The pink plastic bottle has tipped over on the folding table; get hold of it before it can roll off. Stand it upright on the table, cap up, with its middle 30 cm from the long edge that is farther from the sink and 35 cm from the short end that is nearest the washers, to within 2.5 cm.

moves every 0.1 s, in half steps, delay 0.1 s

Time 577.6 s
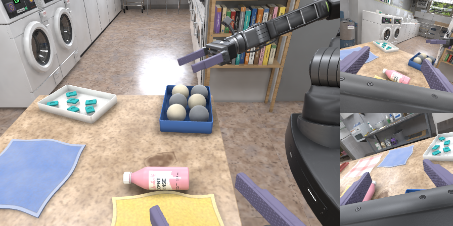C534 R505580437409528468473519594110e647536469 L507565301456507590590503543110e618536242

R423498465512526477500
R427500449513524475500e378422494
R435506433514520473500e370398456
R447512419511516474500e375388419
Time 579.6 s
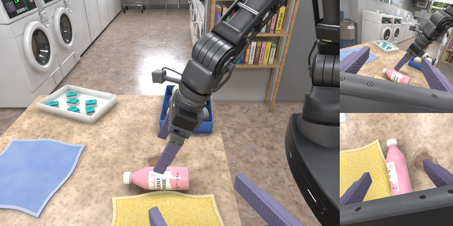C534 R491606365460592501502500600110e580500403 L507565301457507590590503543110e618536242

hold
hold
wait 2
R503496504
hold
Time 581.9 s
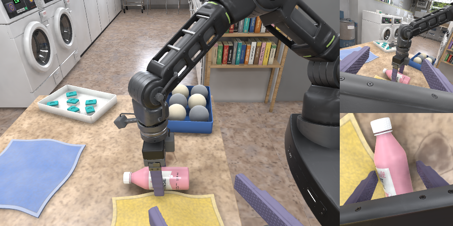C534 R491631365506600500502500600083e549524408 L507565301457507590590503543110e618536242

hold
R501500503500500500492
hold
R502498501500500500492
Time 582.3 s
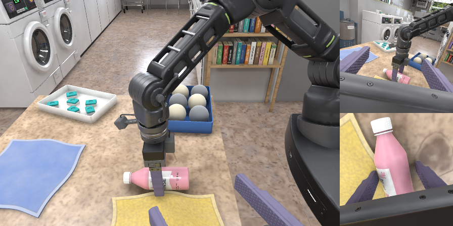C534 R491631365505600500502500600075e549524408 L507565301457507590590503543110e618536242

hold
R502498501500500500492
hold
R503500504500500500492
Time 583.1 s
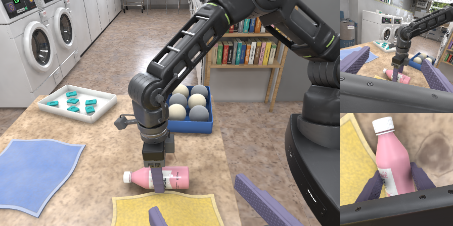C534 R491631365506600500502500600057e549524408 L507565300457507590590503543110e618536242

hold
hold
hold
R502478501e503496508
R502454501501500503500e507490517
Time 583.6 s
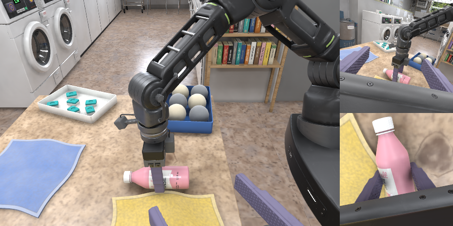C534 R491631365506600500502500600057e549524409 L507565301457507590590503543110e618536242

R500434504507504508500e516478517
R495424509514508516500e525470504
R491432513519512521500 L504498502
R488448519520514526500
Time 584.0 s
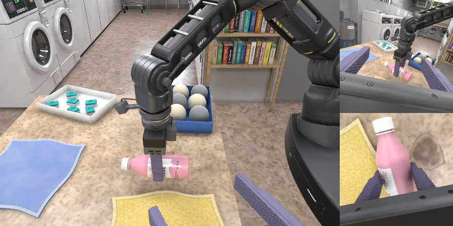C534 R490617366497600507507493600057e555517410 L507565301457507590590503543110e618536242

R484462523519514528500
R481470528519514528500
R478476534521516529500
R476478537520514531500
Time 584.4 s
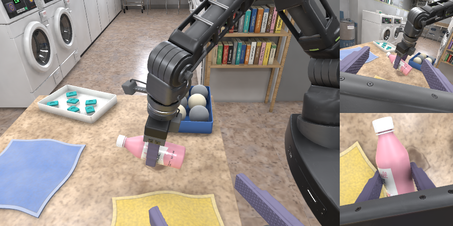C534 R486610372478595524521481596057e560512406 L507565301457507590590503543110e618536242

R472482542518512531500
R469486547518514531500e515490474
R468488549517514533500e513492471
R468488549517512533500e509496473
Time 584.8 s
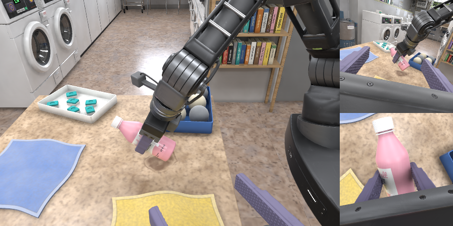C534 R479607381460583539536475590057e564510401 L507565301457507590590503543110e618536242

R468492549515510532500
R470492550514510534500
R470492550514510534500
R473494545514508534500
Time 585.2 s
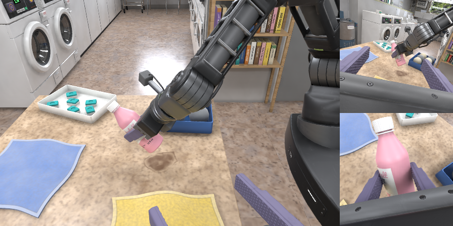C534 R472605390446568550548476584057e564510397 L507565301457507590590503543110e618536242

R475496541513508536500
R477496536513508536500
R483498529513506536500
R486498527513506536500
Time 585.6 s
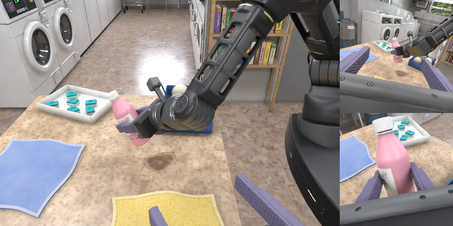C534 R465605399433543561560483578057e561515387 L507565301457507590590503543110e618536242

R491500522512504538500
R495504515510504537500
R497506510510502532500
R499504506509502527500e490548450
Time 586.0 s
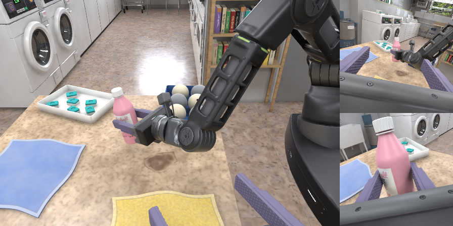C534 R463606403427521565565493575057e558522380 L507565301457507590590503543110e618536242

R500504504505500521500e499540453
R502504501504500513500
R504500502503500508500
R503498504501500503500
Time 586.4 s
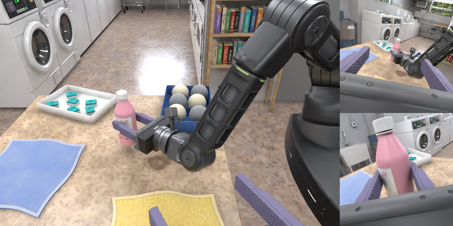C534 R462607403425506566566500575057e556532371 L507565300457507590590503543110e618536242

hold
hold
R504518502e504522475
R504538502e502540461
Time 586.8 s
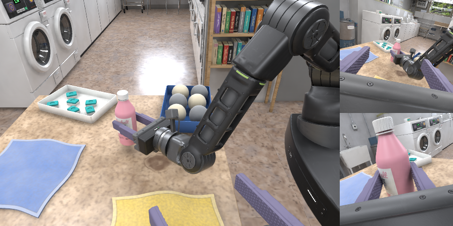C534 R462607404425505566566500575057e556532371 L507565301457507590590503543110e618536242

R502536501e497538471
R501526503
R503518504500502500500
R504512502
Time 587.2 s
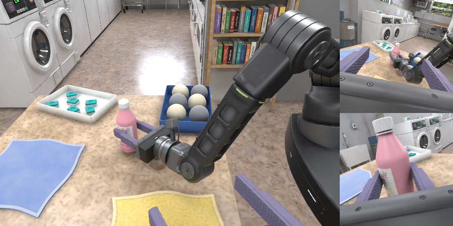C534 R462615404425505566566500575057e556540365 L507565301457507590590503543110e618536242

hold
hold
hold
R502502501500498500513
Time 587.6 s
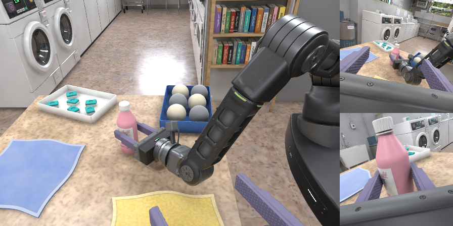C534 R462616404426505567567500574057e555540365 L507565301457507590590503543110e618536242

R502500501500498500523
hold
hold
hold
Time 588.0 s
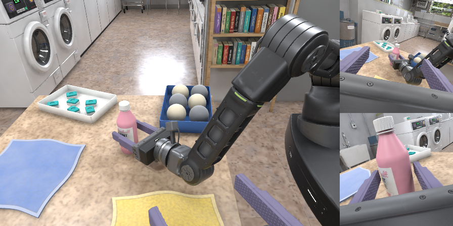C534 R462616404425505566566500575079e556540365 L507565300457507590590503543110e618536242

R504498500500500500531
R513498493
R524496483498500499500e521494481
R537494472496500495500e537482472
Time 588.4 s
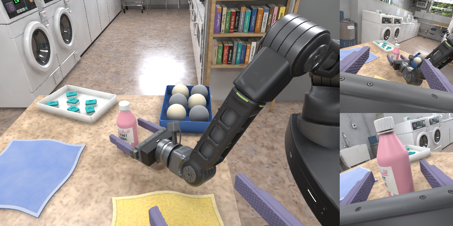C534 R465616401425505566566500575106e558539363 L507565301457507590590503543110e618536242

R547490461491502491500e539462484
R554488456484502483500e538440508
R554486456480500478500
R553480457479500476500
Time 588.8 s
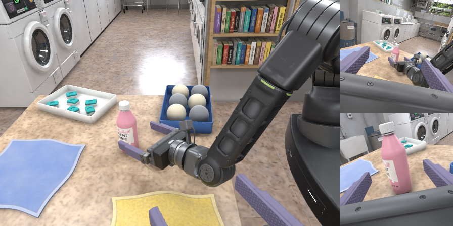C534 R476614392427521565566500575110e567527363 L507565301457507590590503543110e618536242

R549472460479502476500
R542462465479502476500
R536454469479500476500
R530454477481500479500
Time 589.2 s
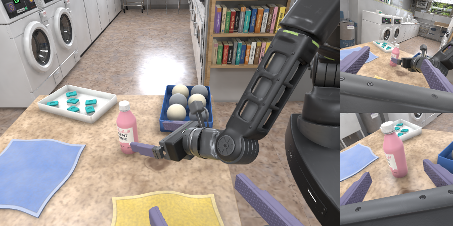C534 R485606383433543560566500575110e574511376 L507565300457507590590503543110e618536242

R521460486486502484500
R510476494
hold
R501498503500500500500
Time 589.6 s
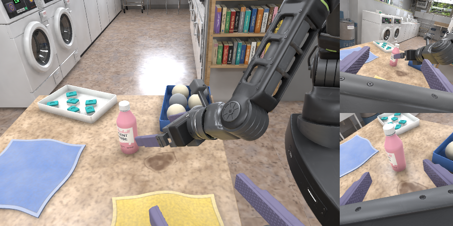C534 R488601381436552557567500575110e577507383 L507565301457507590590503543110e618536242

hold
hold
hold
hold
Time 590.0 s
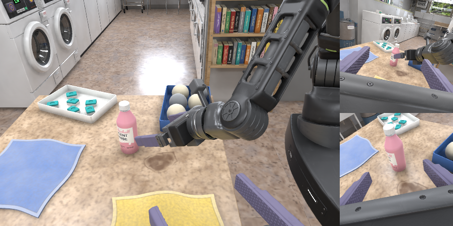C534 R488601381436552557567500575110e577507383 L507565301457507590590503543110e618536242

hold
hold
hold
hold
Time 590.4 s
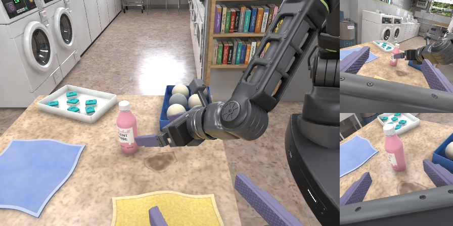C534 R487601381436552557567500575110e577507383 L507565301457507590590503543110e618536242

hold
hold
hold
hold
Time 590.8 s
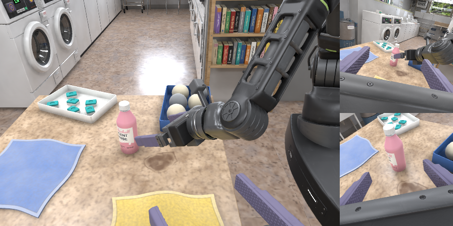C534 R487601381436552557567500575110e577507383 L507565301457507590590503543110e618536242

done
